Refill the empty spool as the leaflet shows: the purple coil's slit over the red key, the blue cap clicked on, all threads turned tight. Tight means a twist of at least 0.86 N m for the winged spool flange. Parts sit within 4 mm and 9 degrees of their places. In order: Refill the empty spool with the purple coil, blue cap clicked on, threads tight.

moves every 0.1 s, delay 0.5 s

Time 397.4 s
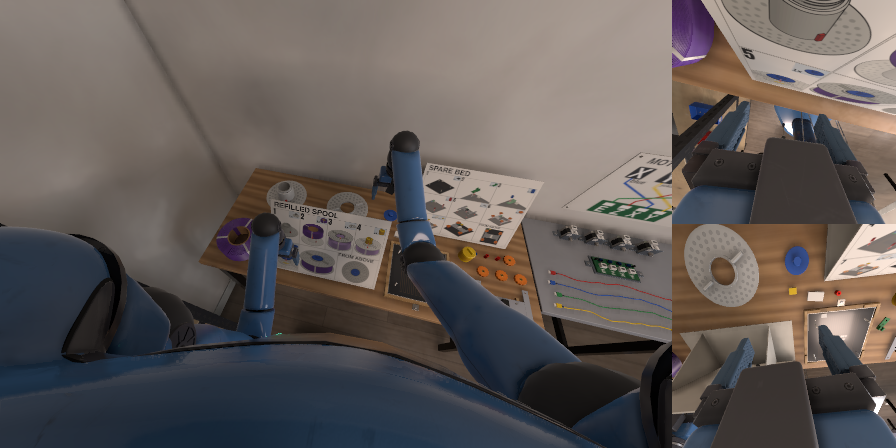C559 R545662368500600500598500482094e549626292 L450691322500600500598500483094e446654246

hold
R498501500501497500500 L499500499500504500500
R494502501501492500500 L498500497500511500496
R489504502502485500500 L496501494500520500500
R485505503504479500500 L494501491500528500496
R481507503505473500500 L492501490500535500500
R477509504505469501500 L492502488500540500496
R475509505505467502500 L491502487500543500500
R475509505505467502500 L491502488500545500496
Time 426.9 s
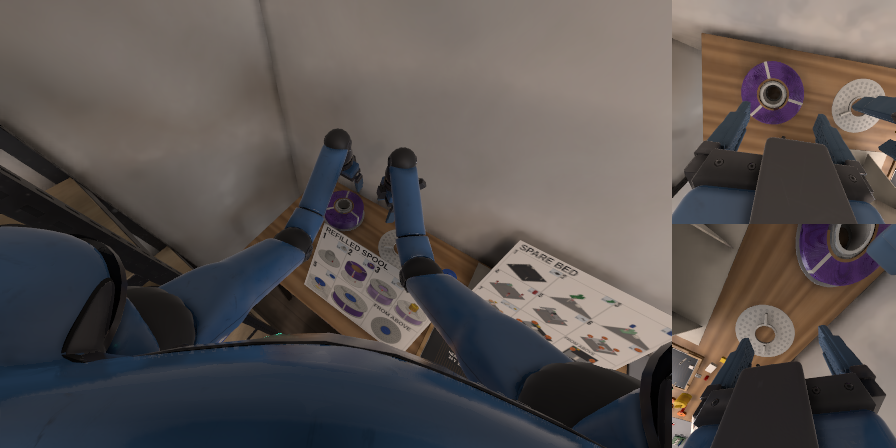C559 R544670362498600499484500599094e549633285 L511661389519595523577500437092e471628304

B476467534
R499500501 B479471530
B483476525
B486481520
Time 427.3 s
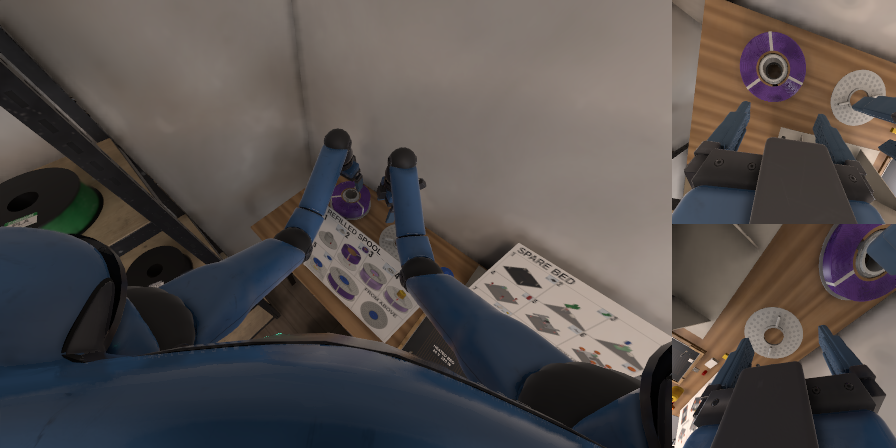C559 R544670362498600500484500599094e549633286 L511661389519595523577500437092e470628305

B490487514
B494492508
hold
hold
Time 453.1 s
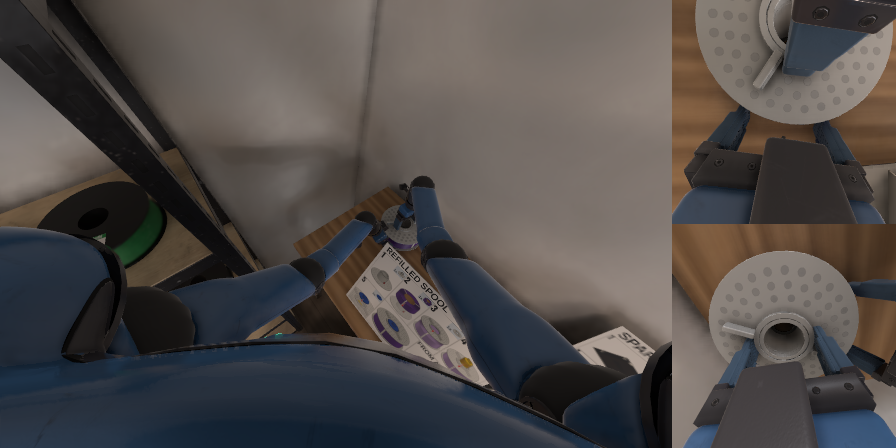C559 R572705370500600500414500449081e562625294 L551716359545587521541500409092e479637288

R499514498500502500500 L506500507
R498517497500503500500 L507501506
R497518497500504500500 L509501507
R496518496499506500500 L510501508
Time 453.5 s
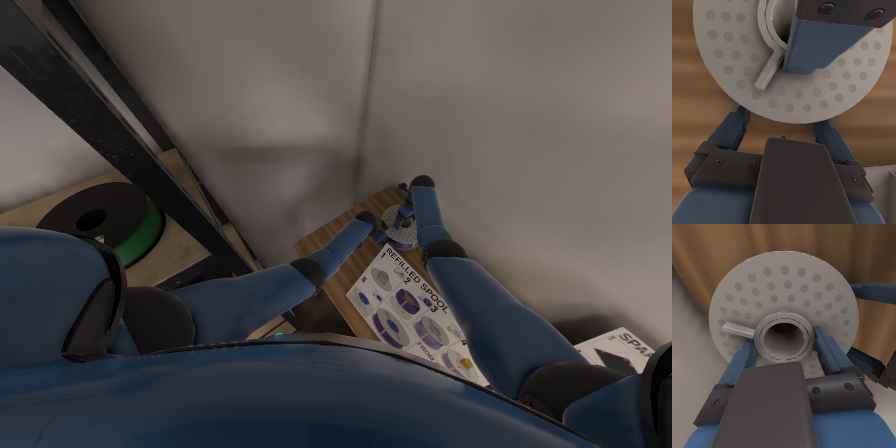C559 R572705370500600500415500448081e561624294 L551716359545587521541500409092e478637288

R496518496499507500500
R495518496500507500500
hold
L509500507
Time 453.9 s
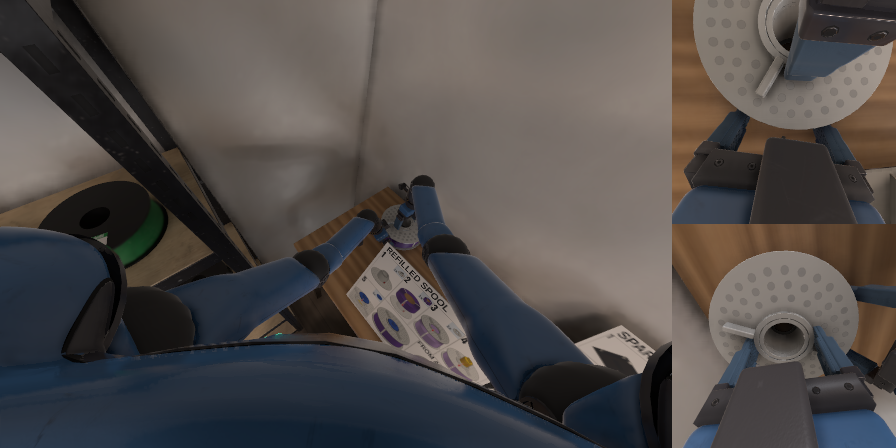C559 R573705371500600500415500448081e563622297 L553717362545587520540500408092e482633293

hold
hold
R496514497499503500500 L506500506
R497510497499501500500 L501500504
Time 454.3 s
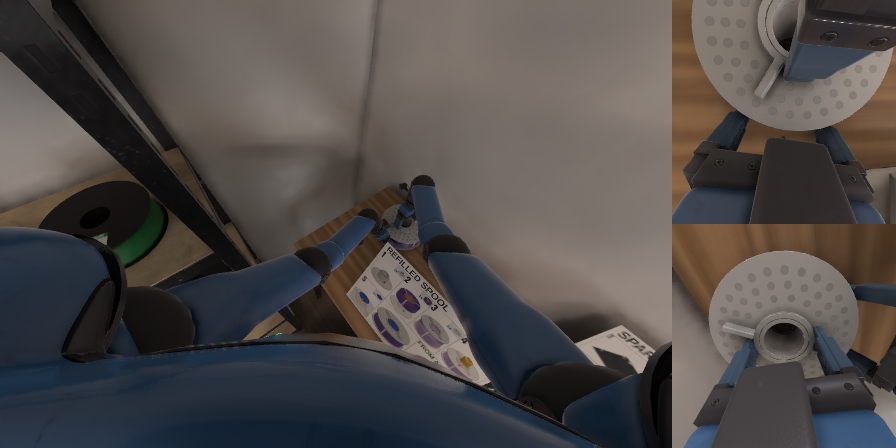C559 R573705371500600500414500450081e563622297 L553717362545587519540499408093e483632294

R498506498500499500500 L493500500
R499502498500498500514 L486500496
R499501498 L488500495
R499501498500498500500
hold
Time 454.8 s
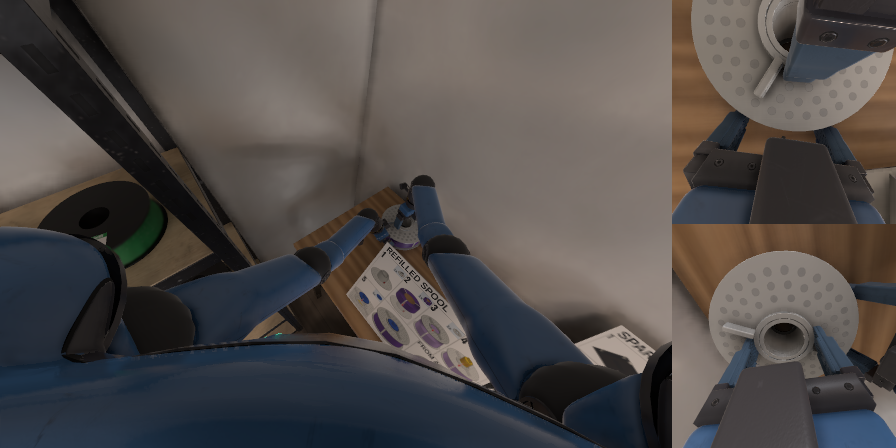C559 R573705371500600500413500451081e562623296 L553717362545587519540499408093e483632294

hold
hold
hold
hold
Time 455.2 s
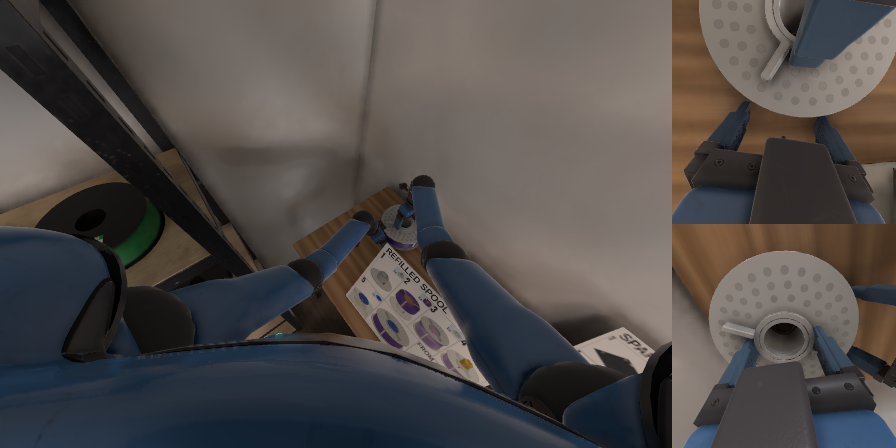C559 R572705369500600500414500450088e561625293 L548716359545587520541500409092e477638287

L500501500
hold
L500500500
hold
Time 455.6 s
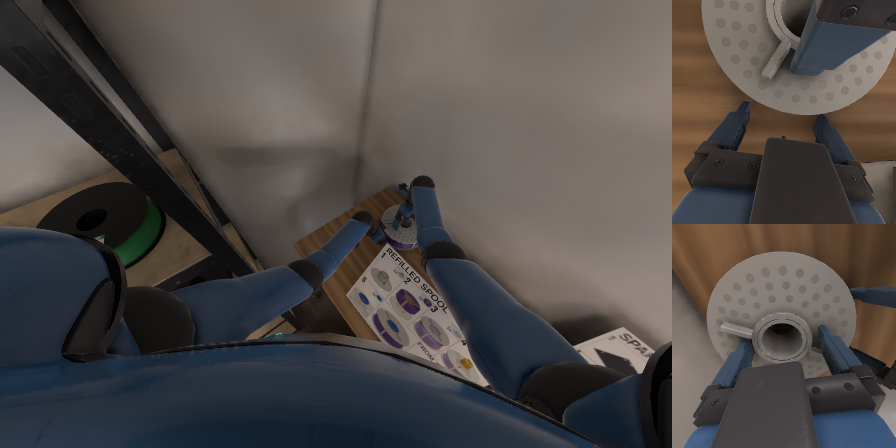C559 R572705369500600500414500449094e561625293 L548716359545587521541500409092e477638287

hold
R500493499 L494494498499500501500
R501485499499498500491 L486488495499500503500
R504478500500489500500 L477482490498498504500
R507475499500478500477 L468479484497495505500
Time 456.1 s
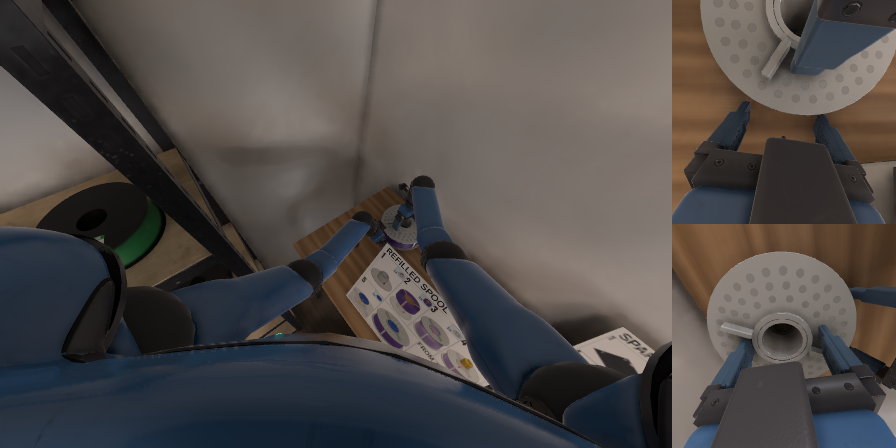C559 R572705369500600500414500449094e561625293 L548717359545587520541500409092e477638287

R509477496500468500500 L462478477497492506500
R511480496500462500462 L459479472497489506500
R512481496500459500500 L458480470496488506500
R512481497500459500479 L459480469496489506500
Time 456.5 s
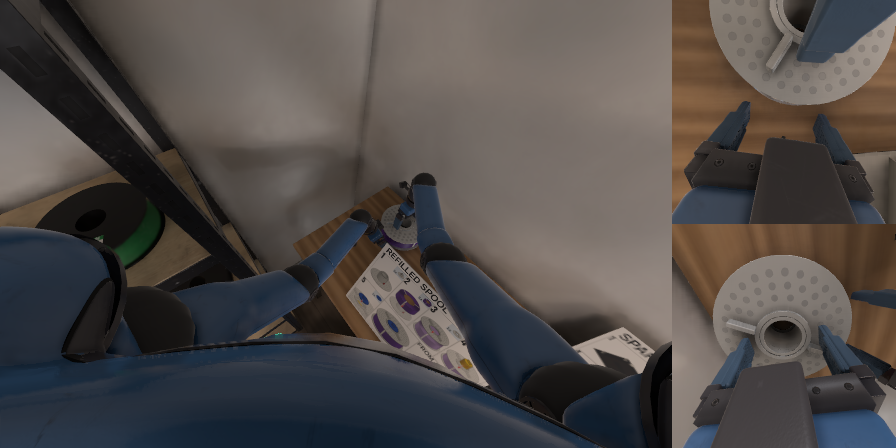C559 R572700369500600500416500445094e561626291 L544713357543588519541500409092e474640284

R512483497500462500500 L460478468496489506500
R510485497500467500496 L462477466495488506500
R507489498500475499500 L464476465494488506500
R505493499499483499500 L465475465493489506500
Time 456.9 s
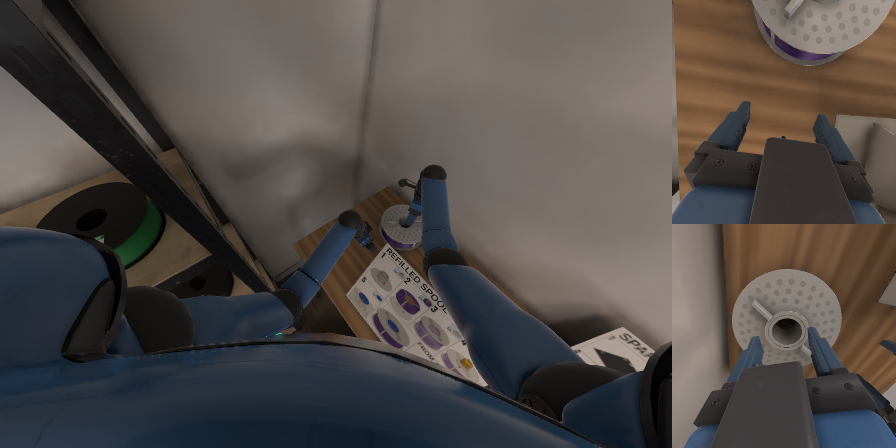C559 R577691368500600500454500411058e563628289 L527703347532592521554500416092e464649271

R502497499499492500500 L468477468493490506500
L473480472494491505500
R500500500500500500500 L481485479496493504500
L487491486497495503500
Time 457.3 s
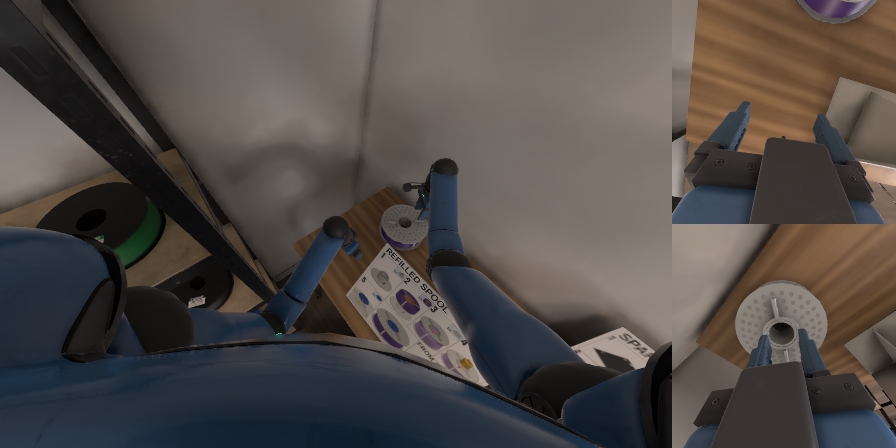C559 R582683366500600500506500400041e565629288 L509693333521596519568500426092e454653258

L493496493
L498499498
hold
hold
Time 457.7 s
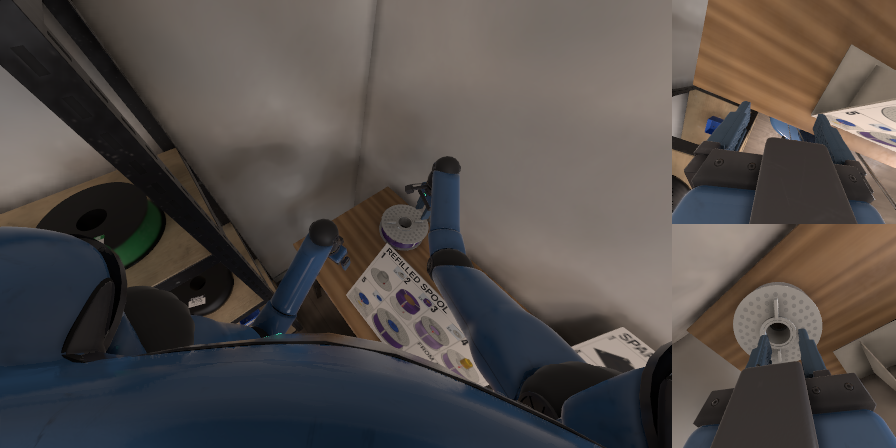C559 R583682366500600500517500402041e565629289 L496683319511599513578500437092e449654250

B500500499
B496498493
B489496482
L501499498 B481493470
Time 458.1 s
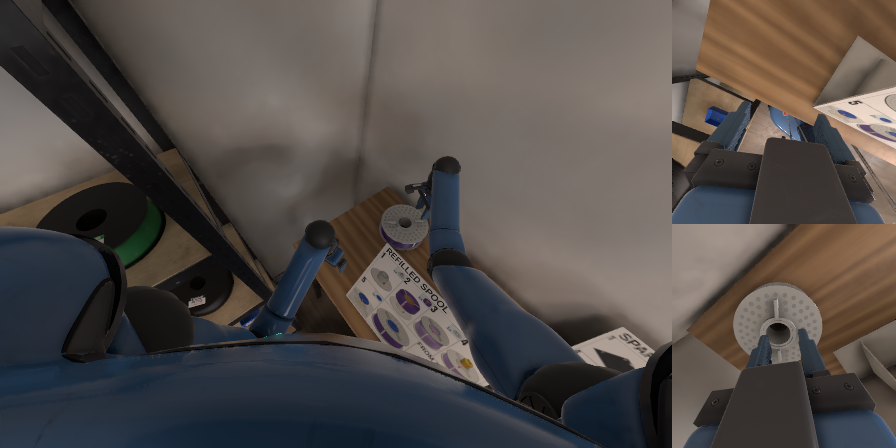C559 R582682366500600500517500402041e565629289 L493681317509599512580500439092e448654248

B474490458
B467488448
B462487439
B458486433
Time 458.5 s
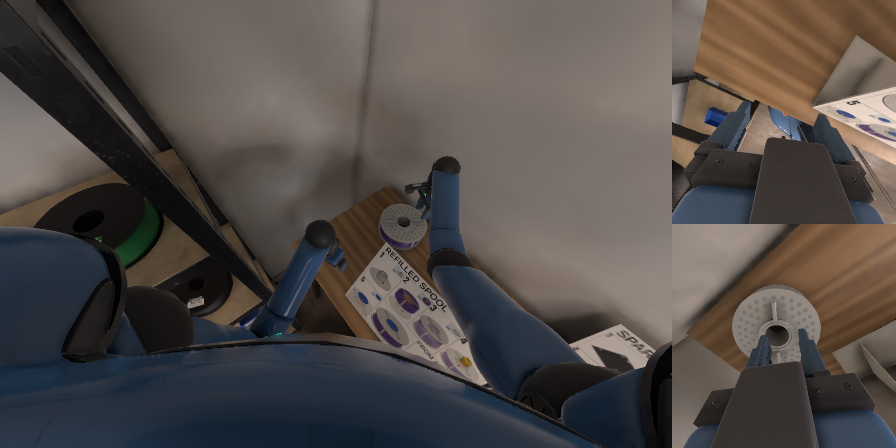C559 R583682366501600499517499402041e565628289 L493682316509599511579500439092e448654248

B456485429
B455485428
B455486427
B457486429
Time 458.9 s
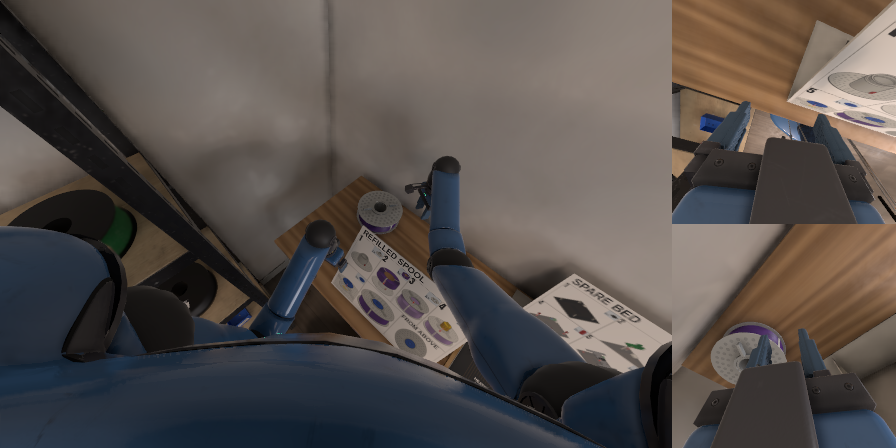C559 R582682366500600499517499402041e563628292 L493681316509599511579500439092e446654249

B460487434
B464488441
B470489450
R498500502 B476491460
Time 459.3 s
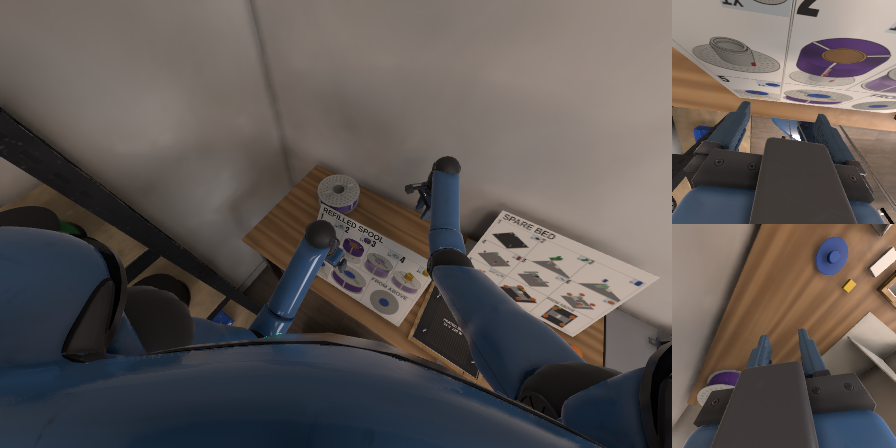C559 R582682366500600499517499402041e562628293 L493681317508599511579500439092e446654250

B483493472
B491496484
hold
hold
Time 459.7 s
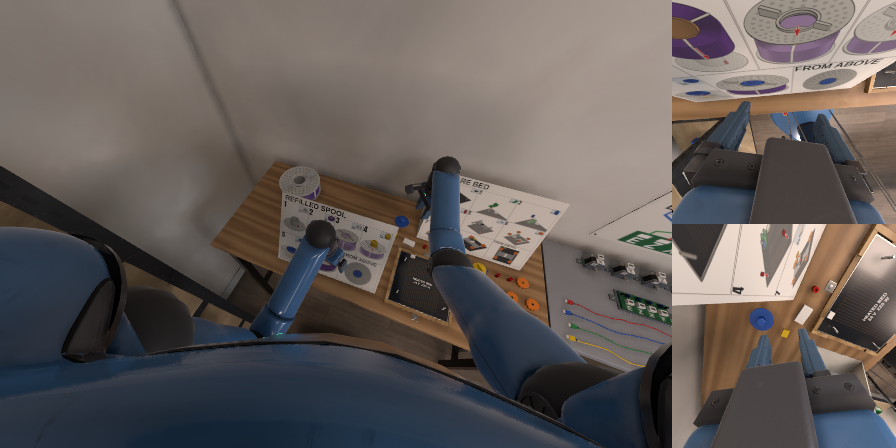C559 R582682367500600500517500402041e563629293 L493681317508599512579500439092e446654250

hold
hold
hold
hold
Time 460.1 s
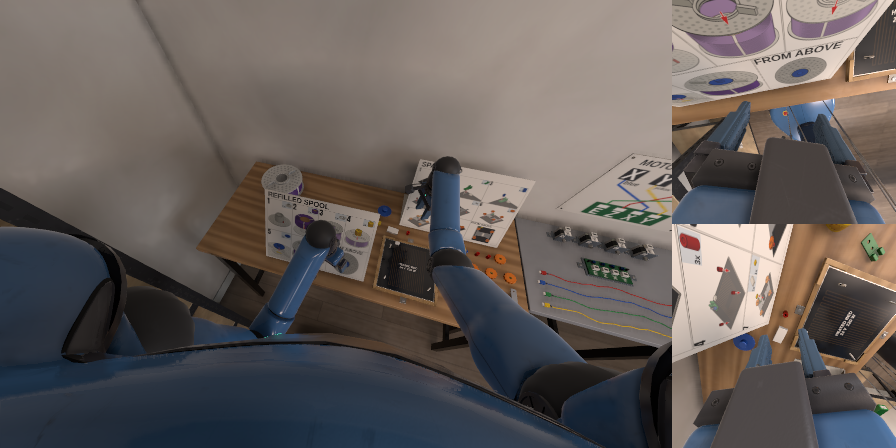C559 R582682367500600500517500402041e565629290 L493681317508599512579501439092e447654250

R507501494500493500500
R515504490500484500500
R524507485500475500500
R531510480500467500500
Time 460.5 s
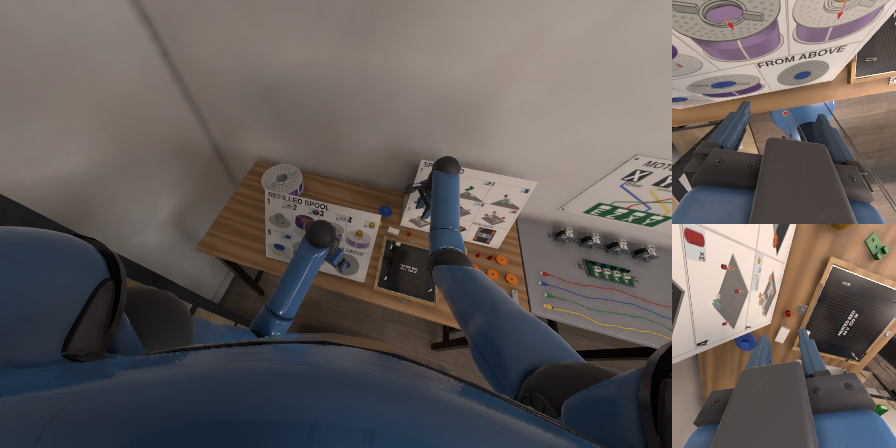C559 R583682366500600499517499402041e566628288 L493681316509599511579500439092e448654248

R538512475500460500500
R541513473500456500500
R539514475500456500500
R536515478500458500500
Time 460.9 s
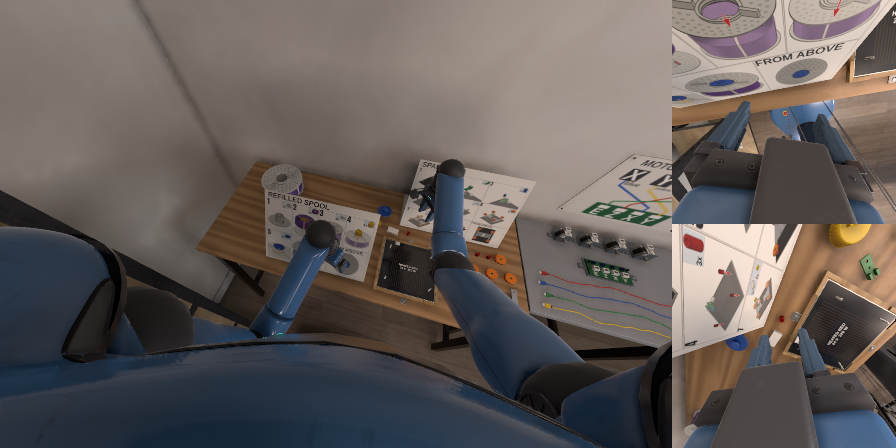C559 R587683363500600500534500406041e567630287 L493681317509599511579500439092e448654249

R534515480500459500500
R532515482500460500500
R529515483500463500500
R527515485500466499500
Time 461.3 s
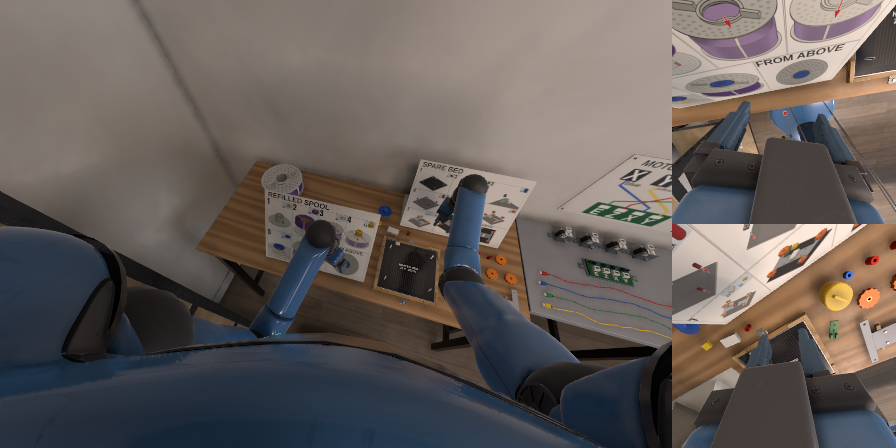C559 R604689352500600500582500443041e572635279 L493681317509599511579500439092e448654249

R520511489500474499500
R513507493500483500500
R506503496500491500500
R501500499
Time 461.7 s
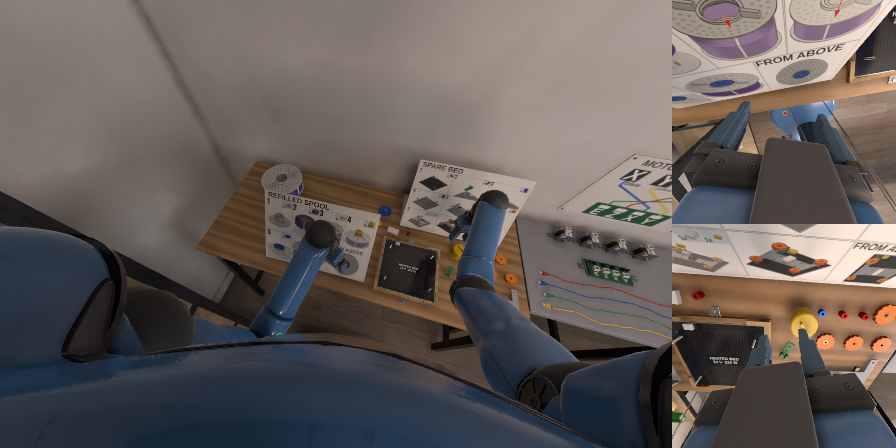C559 R619696343499600500600501502041e578636274 L493681317509599511579500439092e448654248

hold
hold
hold
hold
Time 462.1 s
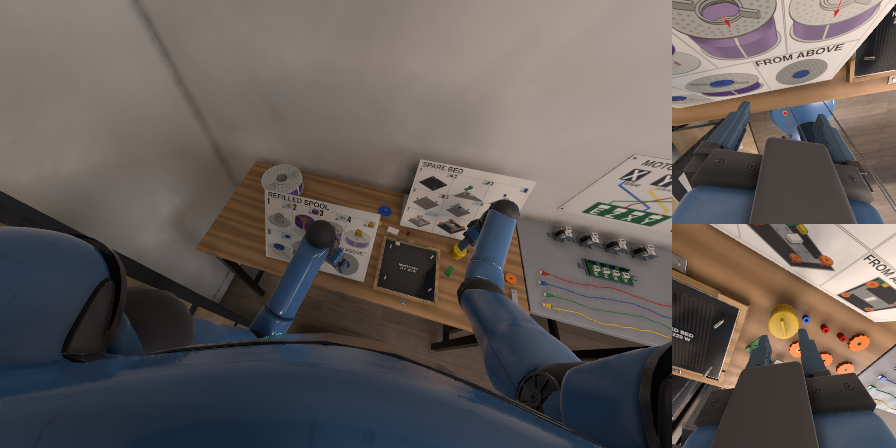C559 R626701339499600500593501536041e582636273 L493681317509599511579500439092e447654249

hold
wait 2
R500500501
hold
hold
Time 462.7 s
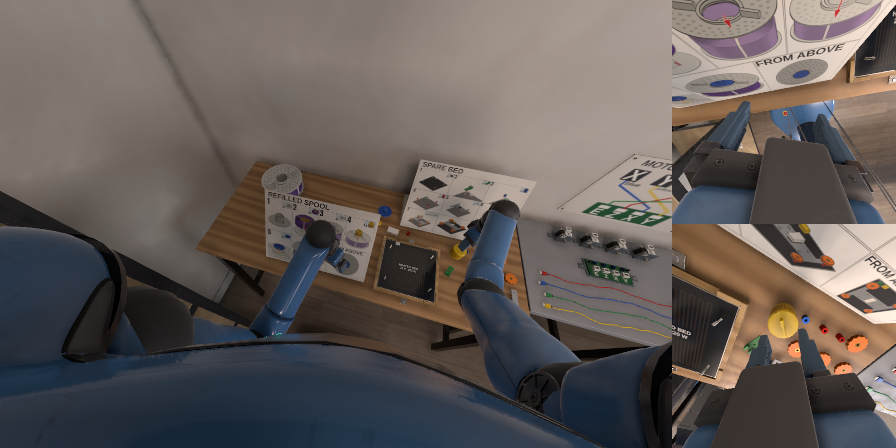C559 R627700339500600500593500537041e582636272 L493681317509599511579500439092e448654249

hold
R498505502
R497511503500501499497
R498514503
R500515502500500500500
R500513500
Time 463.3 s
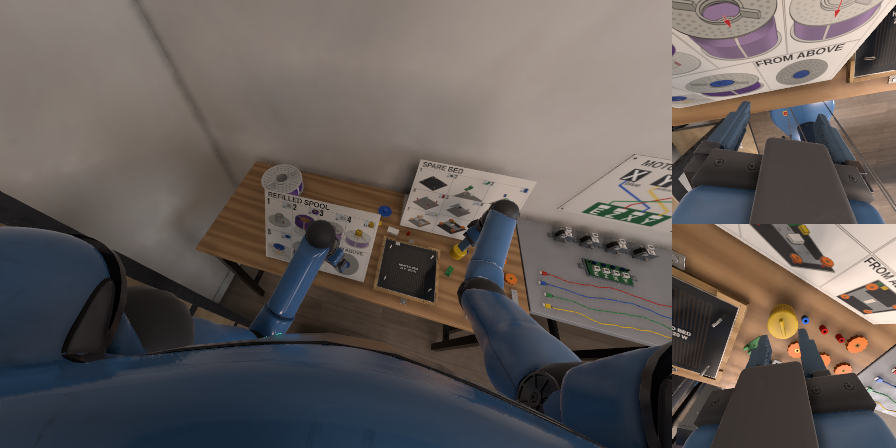C559 R627701339500600500593500537041e582635273 L493681317509599511579500439092e448654249

R500509499500500500483
R500504499
hold
R500500500500500500480
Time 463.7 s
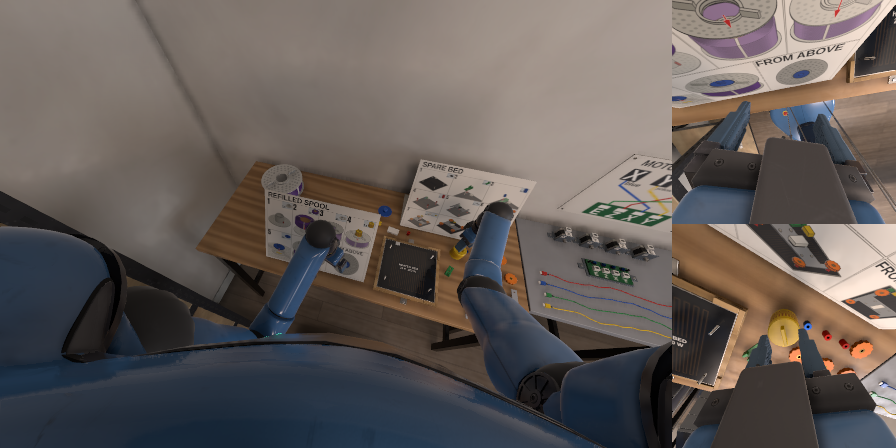C559 R626705340500600500593500536041e582635274 L493681317509599511579500439092e448654249

hold
hold
hold
hold
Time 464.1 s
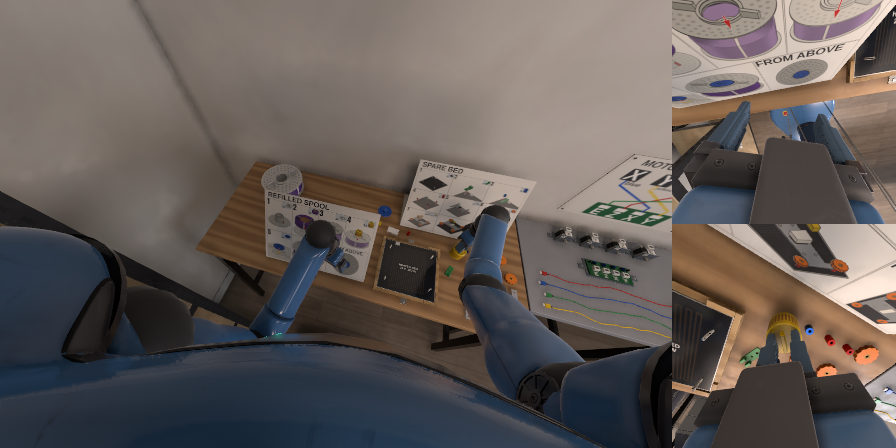C559 R626709340500600500593500536021e583634275 L493681317509599511579500439092e447654249

hold
R500491500
R498482500500501500500
R492474503500503500500
R483470506500507500500
R470472512500513500500
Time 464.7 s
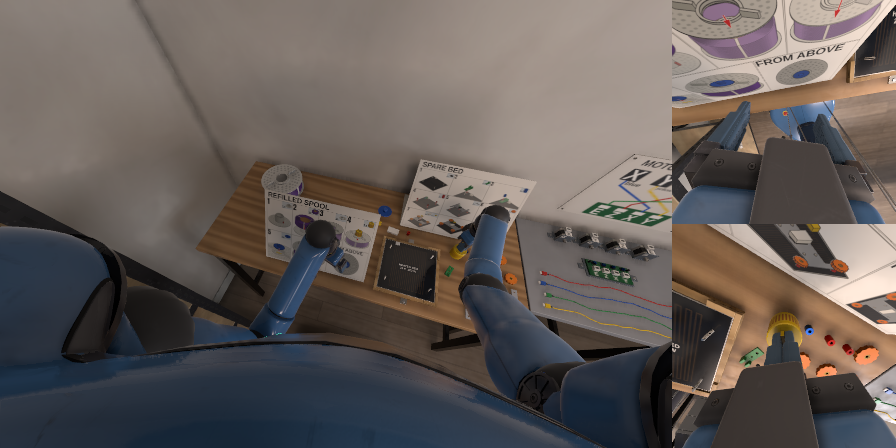C559 R626709340500600500593500536005e583634275 L493681317509599511579500439092e448654249

R458477518500519500500
R452479521500521500500
R451479522500522501500
R452478523500525501500
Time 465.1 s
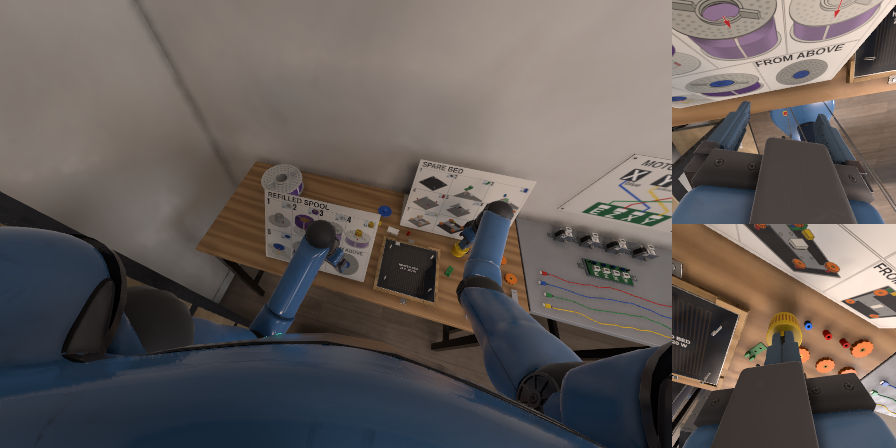C559 R624702341500600500594500534005e581635273 L493681317509599511579500439092e447654249

R455479524500527500500
R461482523500526500500
R468485522500524501500
R477489517501519501500
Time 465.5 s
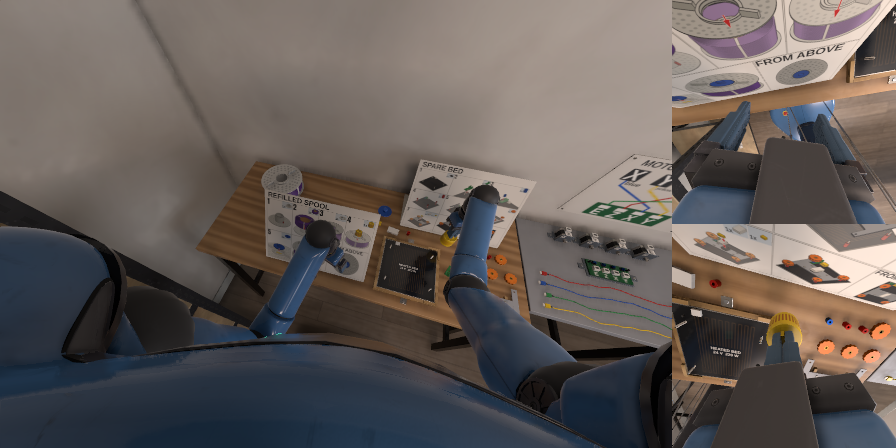C559 R608691348501600500600499509005e574637276 L493681317509599511579500439092e448654249

R486492511501514500500
R493496506500507500500
hold
hold
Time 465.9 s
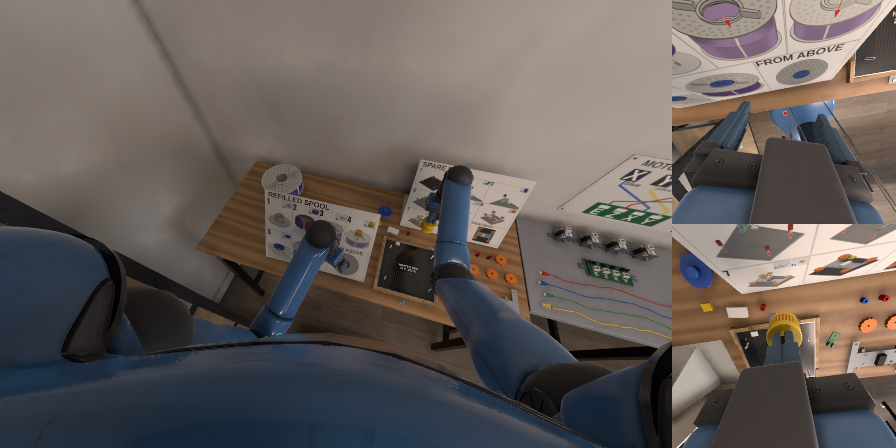C559 R588682359501600500595499470005e567633282 L493681317509599511579500439092e448654249

hold
hold
B501501501
B503501504
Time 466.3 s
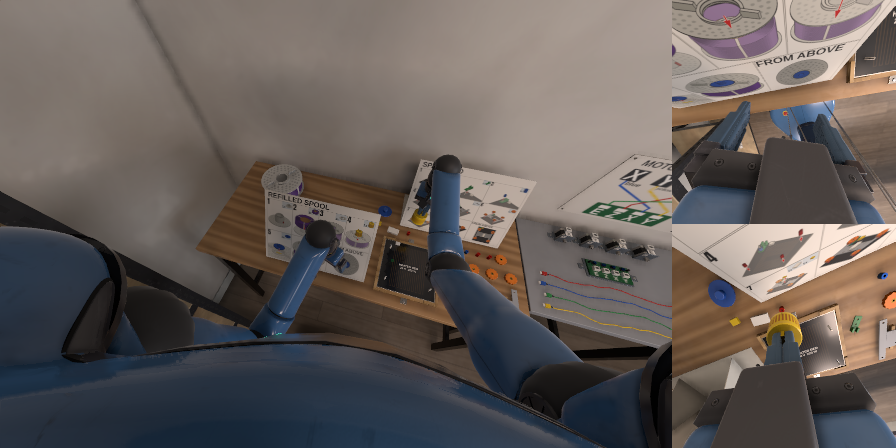C559 R581679365500600500587500450005e564630287 L493681317509599511579500439092e448654248

R500499500 B507503511
B511505519
B515507526
B519509533
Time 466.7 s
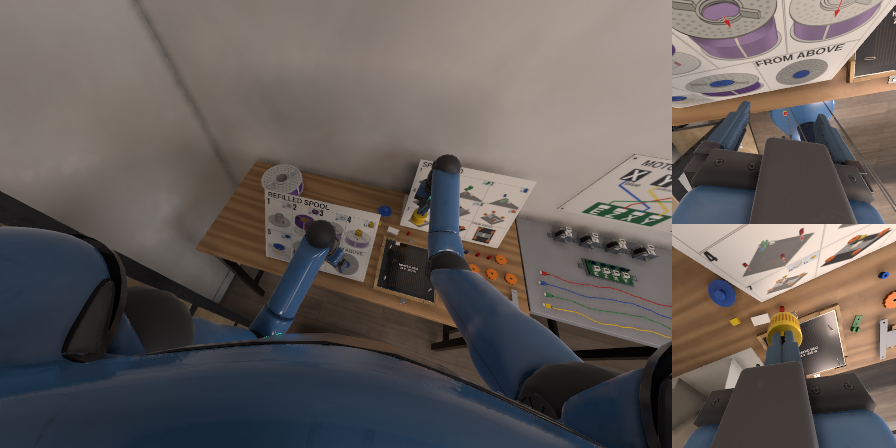C559 R581679365500600500587500450005e564630287 L493681317509599511579500439092e448654249

B523511540
B527512545
B529514549
B530515553
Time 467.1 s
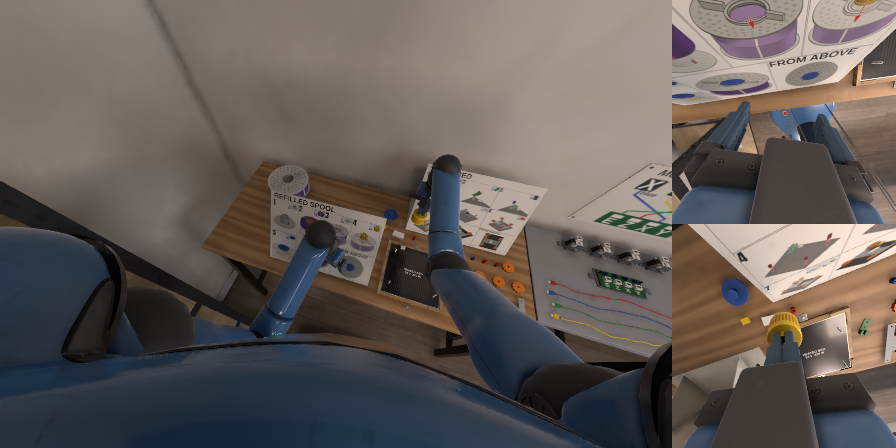C559 R581679365500600500587500450005e565630286 L493681317508599512579500439092e447654249

B531516556
B533516558
B533517559
B533516559
